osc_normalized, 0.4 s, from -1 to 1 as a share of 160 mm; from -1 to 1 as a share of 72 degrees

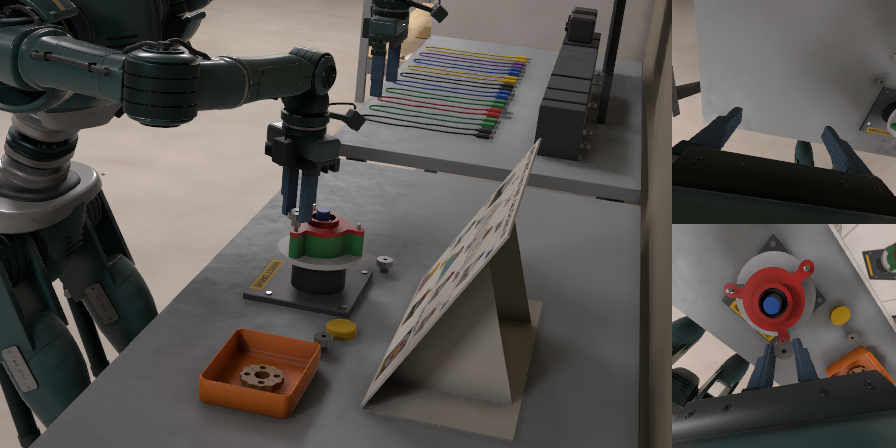R 422 -84 964, -1 0 -100, 86 -51 -1, 25. L 440 352 1062, 0 0 -100, 0 -100 0, 110. Base. Camera 841 -1533 1540, -22 90 -37, 96 27 8

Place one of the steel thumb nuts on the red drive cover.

[0.000, 0.003, -0.046, -0.001, -0.003, 0.002, 0.74, 0.000, 0.000, 0.000, 0.000, 0.000, 0.000, -1.00, 0.000, 0.000, 0.000]
